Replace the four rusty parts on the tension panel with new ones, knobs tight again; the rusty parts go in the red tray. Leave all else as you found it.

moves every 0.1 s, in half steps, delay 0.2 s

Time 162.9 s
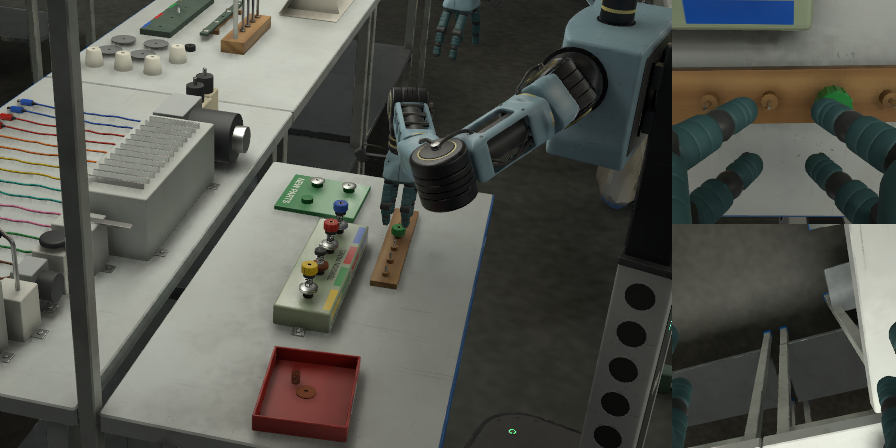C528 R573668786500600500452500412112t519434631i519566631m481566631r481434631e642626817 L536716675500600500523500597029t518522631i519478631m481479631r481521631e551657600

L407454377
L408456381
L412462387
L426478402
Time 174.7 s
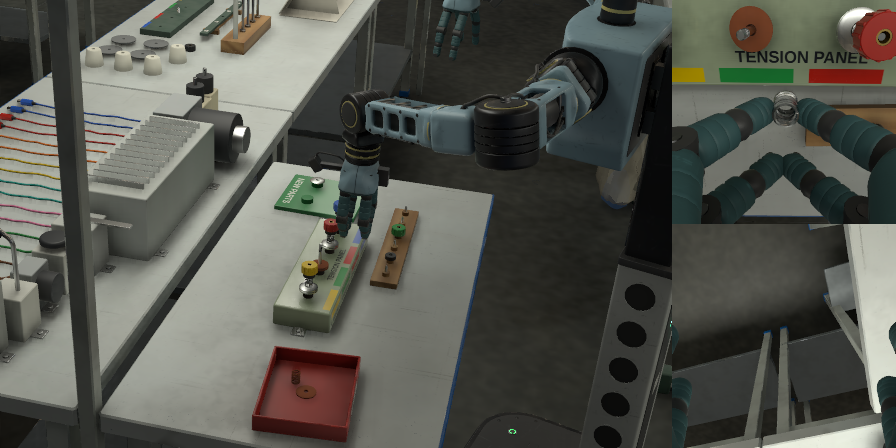C528 R573668786500600500452500412112t519434631i519566631m481566631r481434631e642626817 L523710645499600500523501597009t518513631i519488631m481494630r481505631e568635586

L579548530
L553542518
L528528510
hold
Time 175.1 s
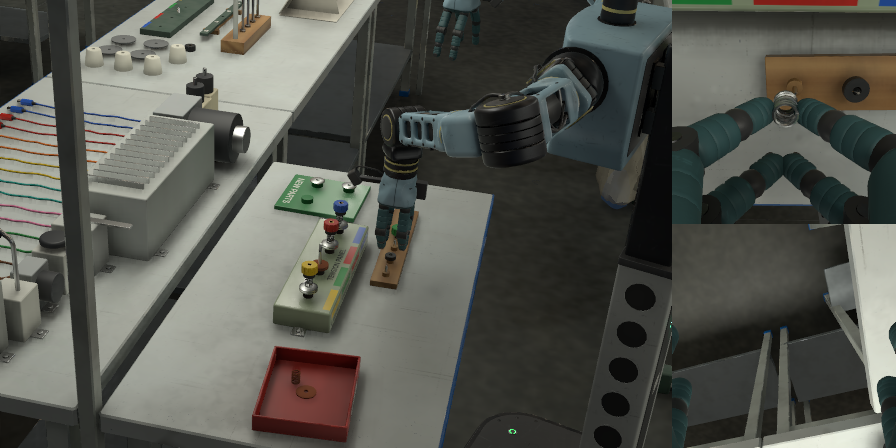C528 R573668786500600500452500412112t519434631i519566631m481566631r481434631e642626816 L537718651499600500522500597009t518513631i519488631m481494630r481505631e568635586

L506504502
hold
hold
hold
L501516498
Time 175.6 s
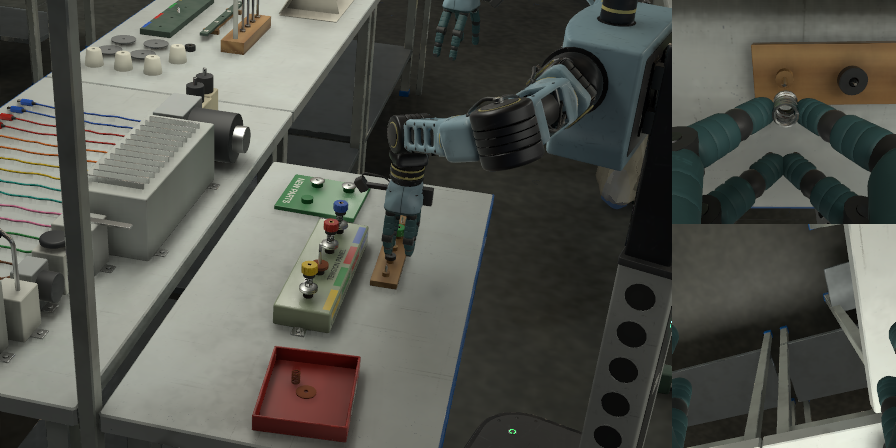C528 R573668786500600500452500412112t519434631i519566631m481566631r481434631e642626817 L539720652500600500523500597009t518513631i519488631m481494630r481505631e567635587

L500532500
L502544501
L502548501
L503540499
L503530499
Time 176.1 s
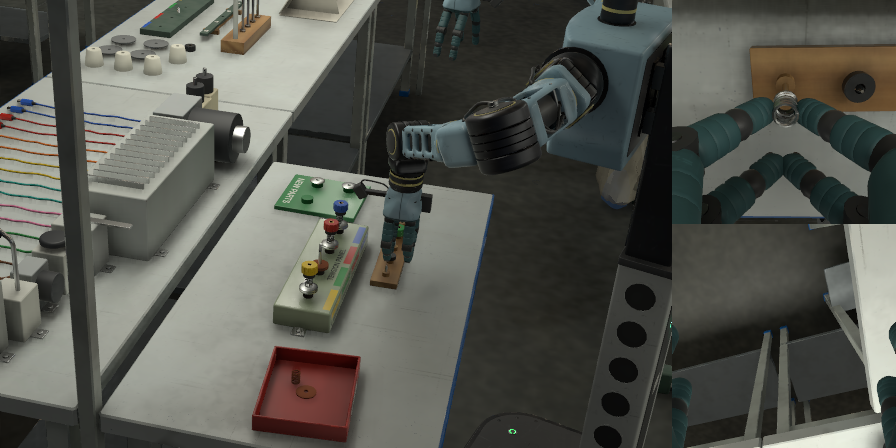C528 R573668786500600500452500412112t519434631i519566631m481566631r481434631e642626817 L539725652500600500523500597009t518513631i519488631m481494630r481505631e565638587

L503516499
hold
hold
hold
